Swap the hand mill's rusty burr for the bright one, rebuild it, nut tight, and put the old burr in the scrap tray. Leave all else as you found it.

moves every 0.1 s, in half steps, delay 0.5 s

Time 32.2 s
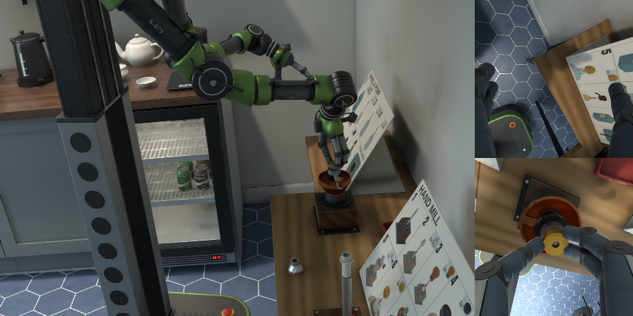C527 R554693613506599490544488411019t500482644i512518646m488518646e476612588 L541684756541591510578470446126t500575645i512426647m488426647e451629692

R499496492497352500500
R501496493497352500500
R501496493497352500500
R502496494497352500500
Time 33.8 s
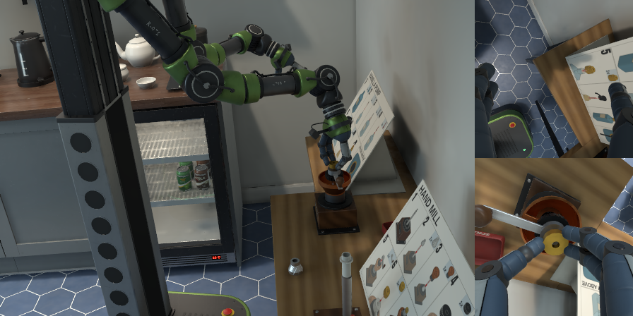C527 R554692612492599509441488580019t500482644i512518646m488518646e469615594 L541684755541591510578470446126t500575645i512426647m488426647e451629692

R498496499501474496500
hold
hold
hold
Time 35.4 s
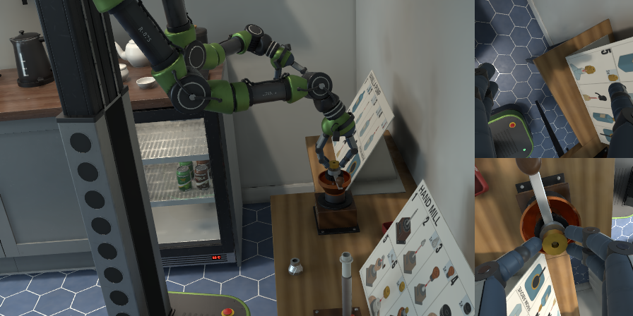C527 R554692613489599502402489518028t500477645i512522646m488522646e461620590 L541684756541591510578470446126t500575645i512426647m488426647e451629692

R495498496498648499500
R495496496498648499500t500499500
R495496496497646500500m500501500
R495496496499646502500
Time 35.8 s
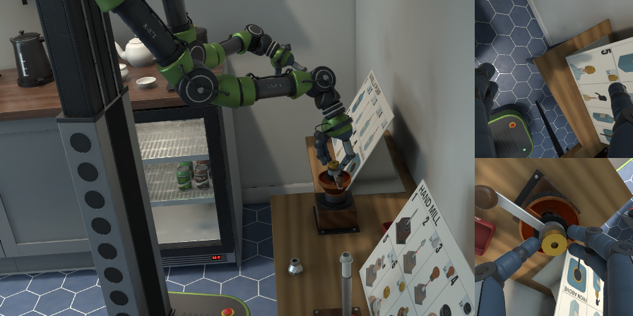C527 R554692612491599508429488570032t500475645i512524646m488524646e466617593 L541684756541591510578470446126t500575645i512426647m488426647e451629692

R494496498499646502500
R493496499499646502500
R493496499499648502500
R493498499500648503500
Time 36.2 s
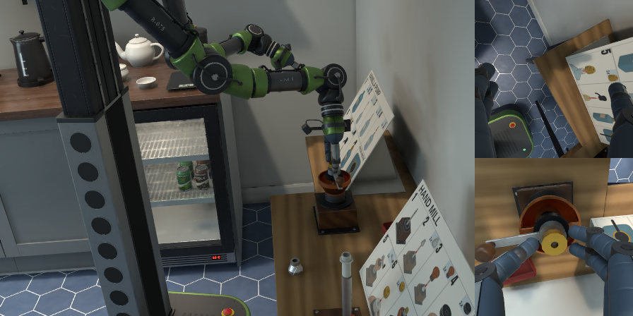C527 R554692613501599512502488599034t500474645i512525646m488525646e475611596 L541684756541591510578470446126t500575645i512426647m488426647e451629692

R496498499500648503500
R496498499502646501500
R497496500502646501500
R497498500502646501500
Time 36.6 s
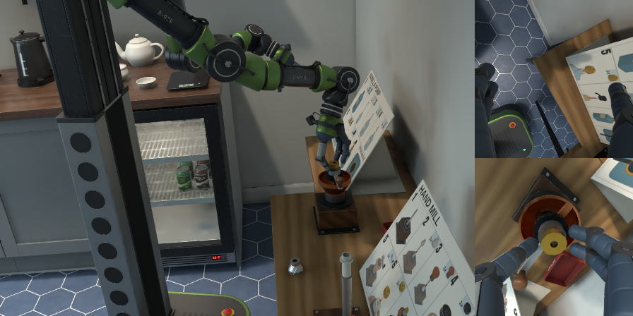C527 R554692613509599507579489561035t500473645i512525646m488526646e484604597 L541684756541591510578470446126t500575645i512426647m488426647e451629692

R496498502502648501500
R497498500502648501500
R497498500502648501500
R497496500503646500500
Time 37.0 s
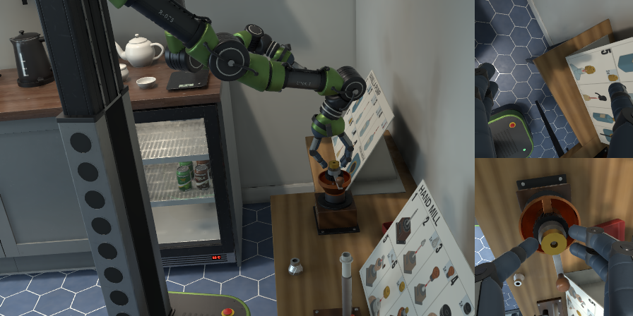C527 R554692613511599499599489495035t500473645i512525646m488526646e487603594 L541684756541591510578470446126t500575645i512426647m488426647e451629692

R497498500503646500500
R500498500501646498500
R500498500501648498500
R500498500501648498500
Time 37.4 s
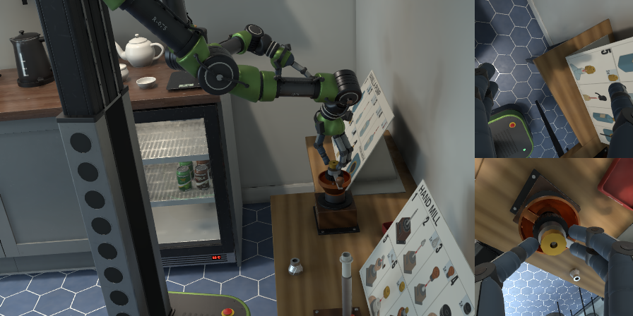C527 R554692613506599491557489419035t500473645i512525646m488526646e480609589 L541684756541591510578470446126t500575645i512426647m488426647e451629692

R498498499501648498500
R500498500503638497500
R502496501503602497500
hold
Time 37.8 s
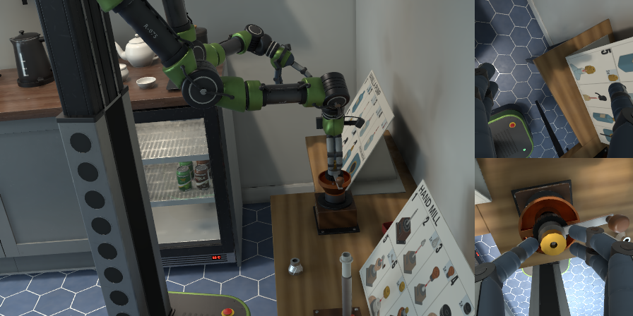C527 R554692613498599489482488402035t500473645i512525646m488526646e470616587 L541684756541591510578470446126t500575645i512426647m488426647e451629692

hold
hold
hold
hold
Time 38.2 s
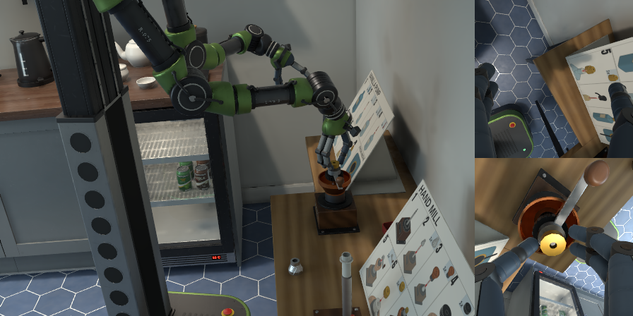C527 R554692613490599493418488444035t500473645i512525646m488526646e463620587 L541684756541591510578470446126t500575645i512426647m488426647e451629692

R497500497500498500500t500503500i500497500m500497500
R497500497500494500500i500496500m500496500
R497500497500490500500t500503500i500496500
R498498499500484500500t500503500i500496500m500496500
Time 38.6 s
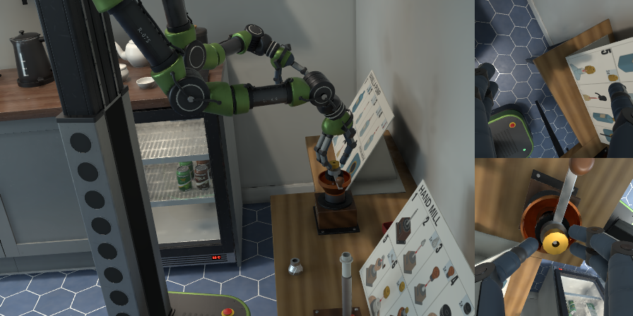C527 R555692613490599496410489459035t500473645i512525646m488526646e461620588 L541684756541591510578470446126t500575645i512426647m488426647e451629692

R497498500500470500500t500503501i500496501m500496501
R497498500500450500500t500503501i500496501m500496501
R496498499500418500500t500504500i500495500m500495500
R494498501500388500500t500501500i500498500m500499500
R494498501501368498500t500514495i500489496m500490496
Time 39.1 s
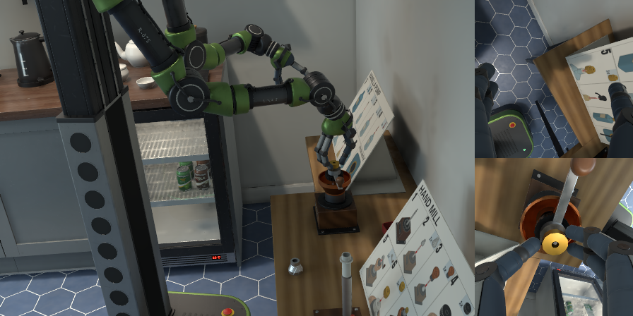C527 R555692613490599495411489456029t500476645i512522646m488522646e461620587 L541684756541591510578470446126t500575645i512426647m488426647e451629692

R494498501503358500500t500527487i500480491m500480491
R494498501503354500500t500536479i500473486m500473487
R494498501503352500500t500534480i500474487m500475488
R493496499502352501500t500533481i500474487m500474488
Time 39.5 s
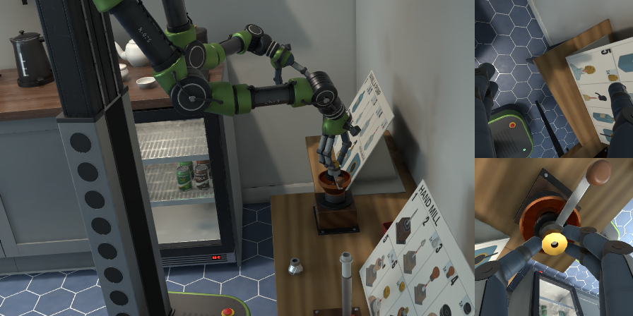C527 R554692613491599493423489437024t500478646i512519647m488519647e462620587 L541684756541591510578470446126t500575645i512426647m488426647e451629692

R493496497502352501500t500532483
R493496497500352503500
R494496495500352503500
R495496493500352503500
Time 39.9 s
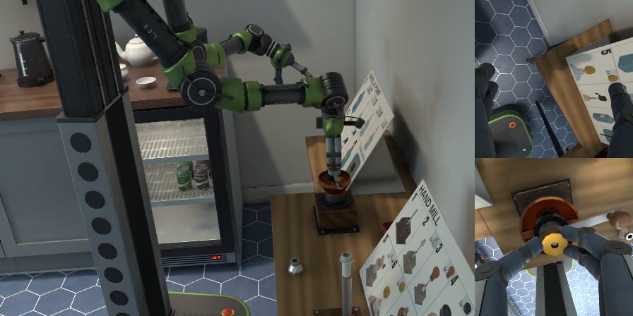C527 R554692613500599488496488401019t500481644i512516646m488517646e469617587 L541684756541591510579470446126t500575645i512426647m488426647e451629692

R495496493500354503500
R496496492499354502500
R496496492499354502500
R496496492499352502500
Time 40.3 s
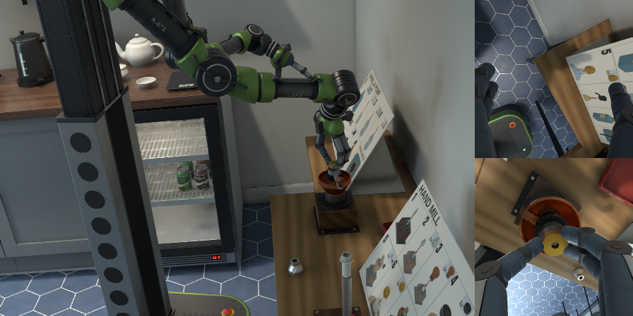C527 R554692613508599492569488428018t500481644i512516646m488517646e479610589 L541684756541591510578470446126t500575645i512426647m488426647e451629692

R499496492497352500500
R501496493497352500500
R501496493497352500500
R502496494498352499500
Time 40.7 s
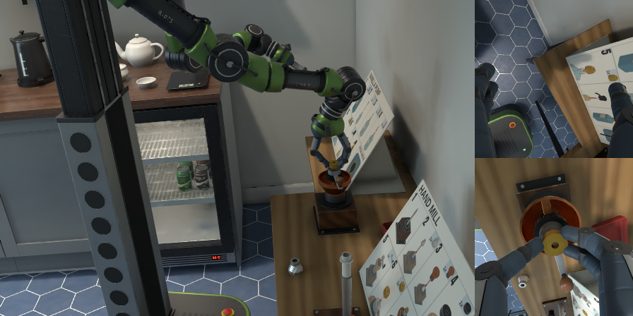C527 R554692613511599500599489499018t500481644i512516646m488517646e486603593 L541684756541591510578470446126t500575645i512426647m488426647e451629692

R502496494498352499500
R504496495498352499500
R503496497498352499500
R503496497498352499500
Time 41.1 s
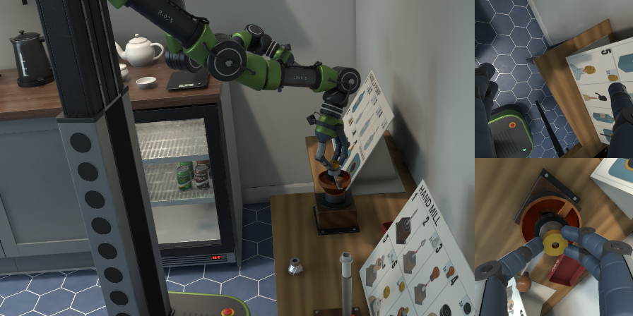C527 R554692613508599508569489571018t500481644i512516646m488517646e485604597 L541684756541591510578470446126t500575645i512426647m488426647e451629692

R503496500498352499500
R503496500498352496500
R502496501500354497500
R502496501500354497500
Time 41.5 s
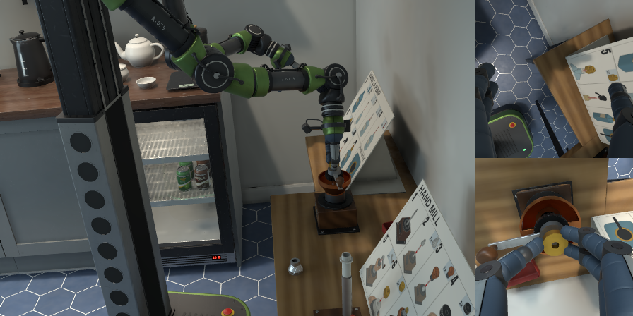C527 R554692612499599512497488599018t500481644i512516646m488517646e476611596 L541684756541591510578470446126t500575645i512426647m488426647e451629692

R500496503500360497500t500530485i500475489m500475489
R500496500501398496500t500530484i500475488m500474488
R500496500501440496500t500532483i500474487m500473487
Rt500530485i500475488m500475488
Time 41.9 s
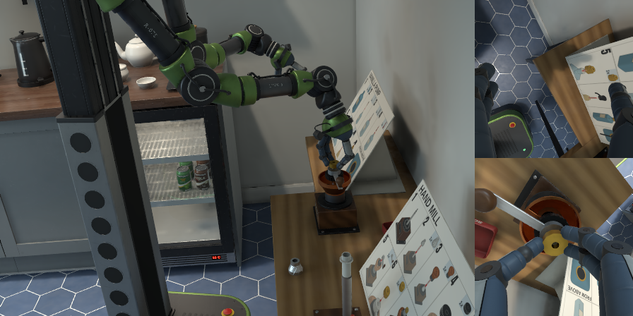C527 R554692612491599508433488573018t500481644i512516646m488517646e467617593 L541684755541591510578470446126t500575645i512426647m488426647e451629692

Rt500524489i500479491m500479491
Rt500526488i500478490m500478490
Rt500529486i500476489m500475489
Rt500524490i500480492m500480492
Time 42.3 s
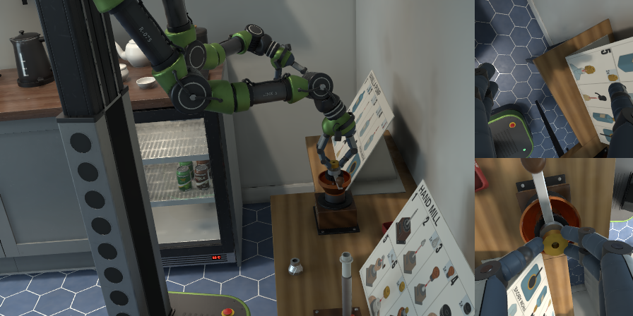C527 R555692613489599500401489504018t500481644i512516646m488517646e461620590 L541684755541591510578470446126t500575645i512426647m488426647e451629692

R498496499500504500500t500508497i500493498m500493498
R498496499500508500500t500499500i500501500m500501500
R498496499500512500500t500498500i500502500m500502500
R498498499500518500500t500497500i500502500m500503500
R497498497500532500500t500496500i500503500m500503500
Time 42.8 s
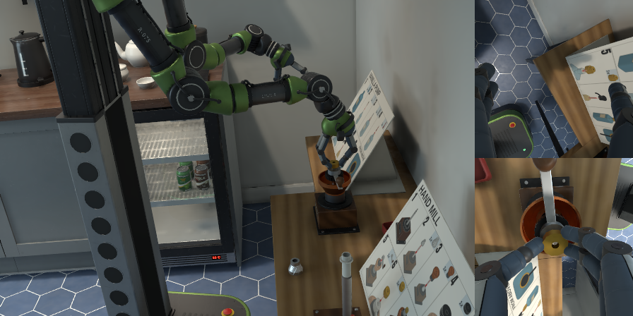C527 R555692613489599500401489497019t500481644i512516646m488518646e461620589 L541684756541591510578470446126t500575645i512426647m488426647e451629692

R497498497500550500500t500495500i500506499m500505499
R495500496500582500500t500497501i500506499m500504500
R495500496500610500500t500498501i500504500
R497500495498632499500
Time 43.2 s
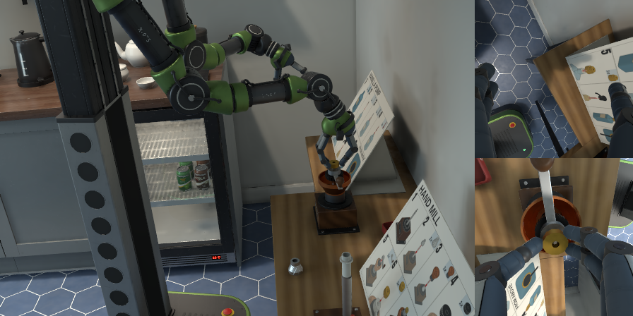C527 R555692613489599500401489500023t500479644i512519647m488520647e461620589 L541684756541591510578470446126t500575645i512426647m488426647e451629692

R497498495498642499500
R498496496498646499500
R498496496498648499500
R497498495497648500500
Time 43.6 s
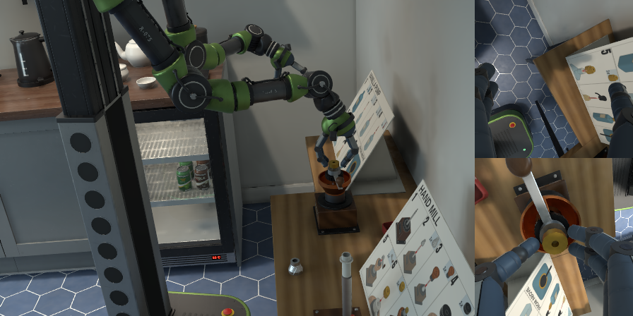C527 R554692613489599504406489531034t500474645i512525646m488525646e462620590 L541684756541591510578470446126t500575645i512426647m488426647e451629692

R495498496497648500500
R495498496497646500500
R494496498497646500500
R494496498499646502500
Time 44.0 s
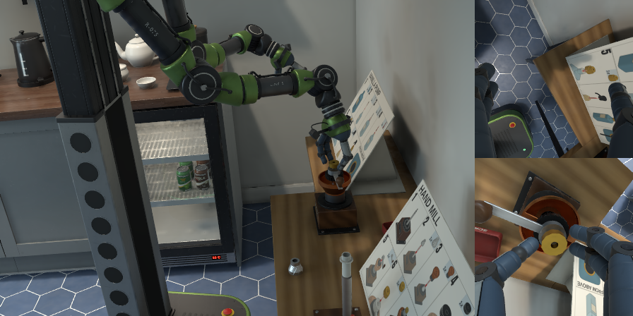C527 R554692613494599510444488582035t500473645i512526647m488525647e468616594 L541684756541591510578470446126t500575645i512426647m488426647e451629692

R493496499499648502500
R494496498500648500500
R494496498499648502500
R493498499502646501500
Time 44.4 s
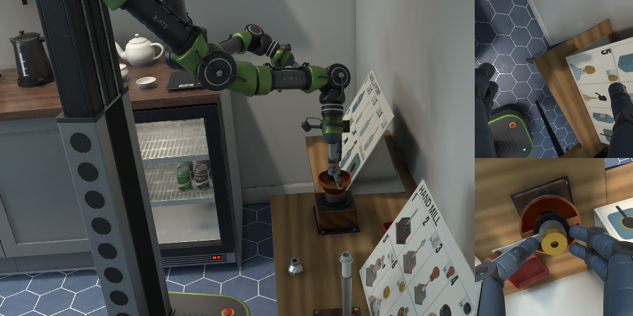C527 R554692613504599511531489594035t500473645i512526647m488525647e478609597 L541684756541591510578470446126t500575645i512426647m488426647e451629692

R494496501502646501500
R496498502502646501500
R497498500502648501500
R499498502502648501500
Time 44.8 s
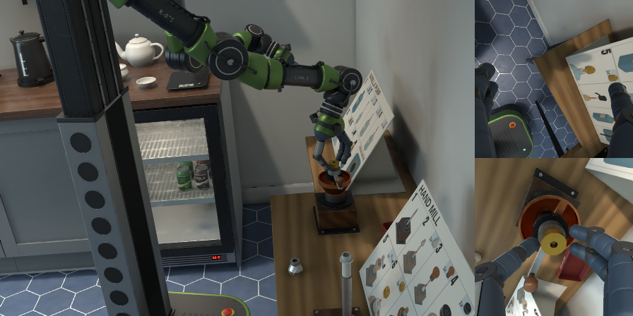C527 R554692613511599504589488543035t500473645i512526647m488525647e486603596 L541684756541591510578470446126t500575645i512426647m488426647e451629692

R497498500502648501500
R497498500503646500500
R497498500503646500500
R497498500503646500500
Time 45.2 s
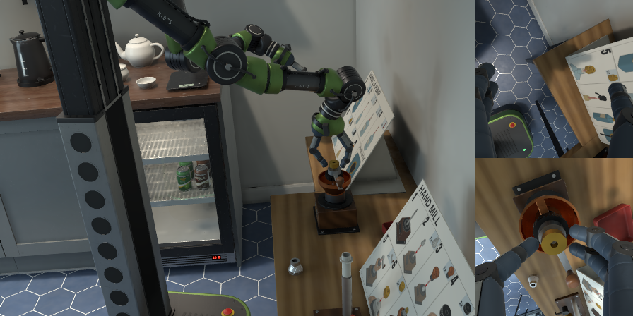C527 R554692613511599496593488466035t500473645i512526647m488525647e485604592 L541684756541591510578470446126t500575645i512426647m488426647e451629692

R498498499503648500500
R498498499501648498500
R500498500501648498500
R500498500501646498500
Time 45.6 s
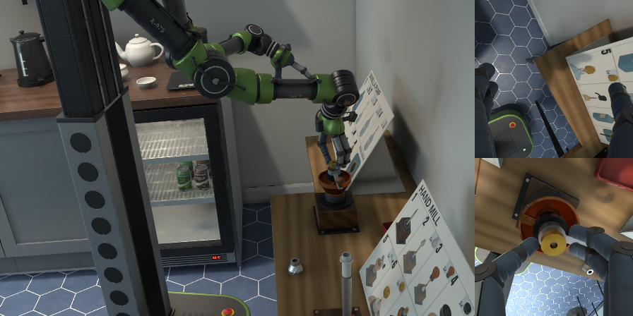C527 R554692613505599489540488409035t500473645i512526647m488525647e478611588 L541684756541591510578470446126t500575645i512426647m488426647e451629692

R502496501503638497500
R502496501503602497500
hold
hold
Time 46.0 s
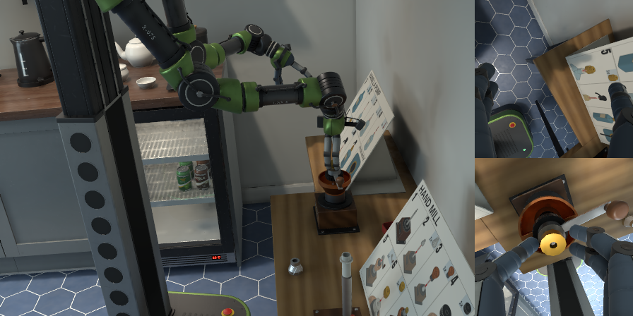C527 R554692613495599489462488408035t500473645i512526647m488525647e468617587 L541684756541591510578470446126t500575645i512426647m488426647e451629692

hold
hold
hold
R497498497498498499500t500504500i500495500m500496500
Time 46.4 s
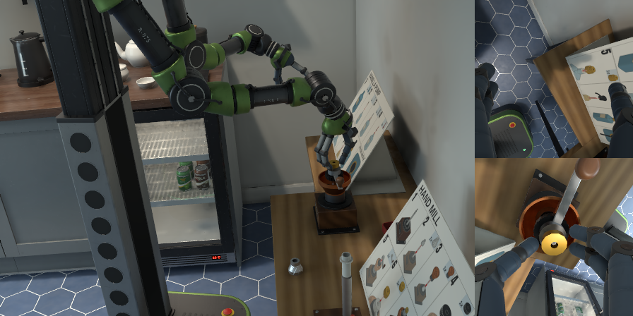C527 R554692613490599494415489449035t500473645i512526647m488525647e462620587 L541684756541591510578470446126t500575645i512426647m488426647e451629692

R497498497498494499500t500505500m500495500
R497500497500490500500i500495500m500495500
R498500499500484500500t500505500i500495500m500495500
R498500499500470500500t500505500i500495500m500495500
R497498500500450500500t500499500i500495500m500499500
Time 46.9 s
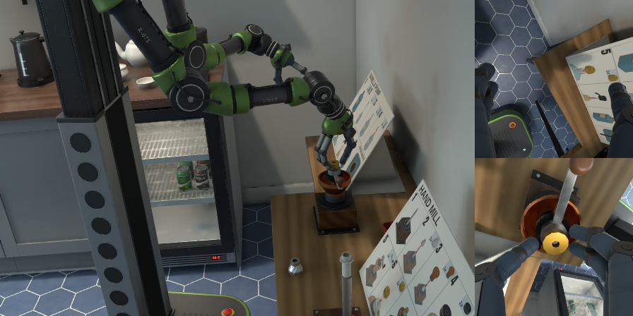C527 R555692613490599496410489459035t500473645i512526647m488525647e461621588 L541684756541591510578470446126t500575645i512426647m488426647e451629692

R496498499500420500500t500506498i500495498m500495498
R494498501500394500500t500520491i500485494m500484494
R494498501502374501500t500532483i500477489m500476489
R494498501502366501500t500532483i500477490m500476490
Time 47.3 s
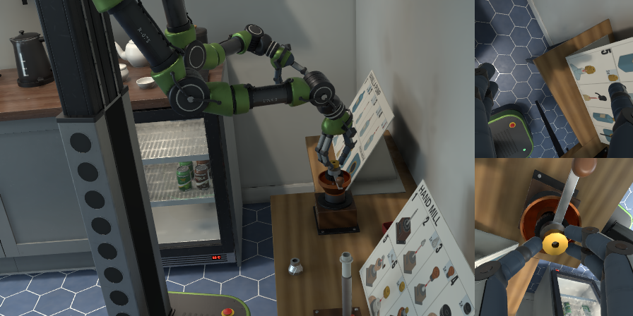C527 R555692613491599495412489453024t500479645i512520647m488520647e461621587 L541684756541591510578470446126t500575645i512426647m488426647e451629692

R494496501503362500500t500534481i500475488m500474488
R493496499503360500500
R493496497502360501500
R493496497502360501500
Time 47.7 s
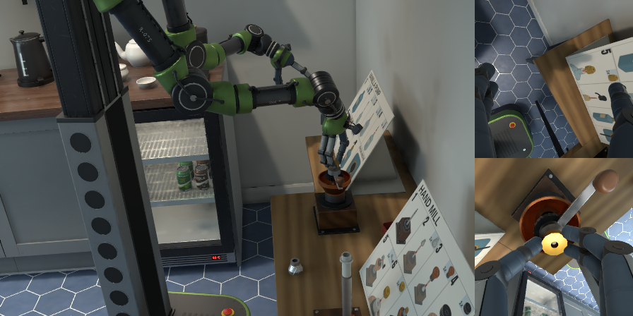C527 R554692613494599490440488421020t500480645i512517646m488518646e463620587 L541684756541591510578470446126t500575645i512426647m488426647e451629692

R494496495500362503500
R494496495500362503500
R495496493500362503500
R495496493499360502500
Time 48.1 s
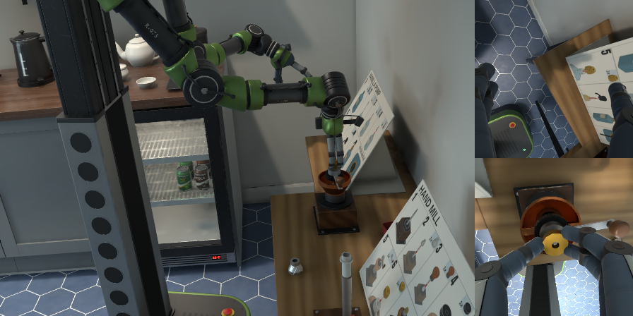C527 R554692613502599489510488401019t500481644i512517646m488518646e471616587 L541684756541591510578470446126t500575645i512426647m488426647e451629692

R495496493499360502500
R496496492499360502500
R496494492499360502500
R498494493497362500500
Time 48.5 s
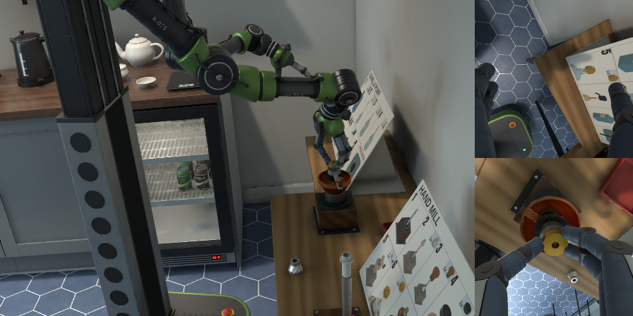C527 R554692613509599493575489435019t500481644i512517646m488518646e480609589 L541684756541591510578470446126t500575645i512426647m488426647e451629692

R498492493497362500500
R499492494497368500500
R499494494497402500500
hold
